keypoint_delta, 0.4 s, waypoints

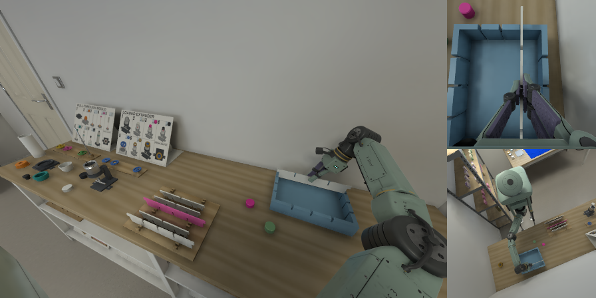R 404 471 508, -37 92 16, 39 0 92, 3. Base. Camera 1370, 0 53 85, 100 0 0

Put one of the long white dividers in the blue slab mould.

R500531500502499504498499496 B500500500
